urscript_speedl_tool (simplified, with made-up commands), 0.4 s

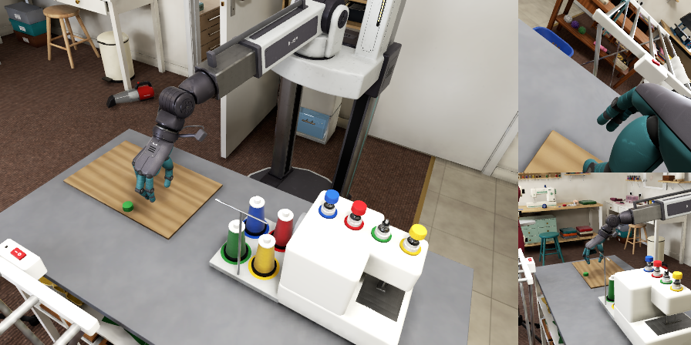R -219 662 683, 0 100 -1, -54 0 -84, 46, tips 15 17 122, 24 78 123, 7 78 123, -9 32 78, -18 32 71. Base. Camera 798, 4 65 76, 100 -6 0

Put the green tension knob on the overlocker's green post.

speedl(in_tool([-0.156, 0.041, 0.102, 0.00, 0.01, -0.21]), a=5)
rq_move(129)
set_thumb([0.000, 0.000, 0.000])
set_index([0.000, 0.000, 0.000])
set_middle([0.000, 0.000, 0.000])
set_ring([0.000, 0.000, 0.000])
set_little([0.000, 0.000, 0.000])
set_base([0.000, 0.000, 0.000])
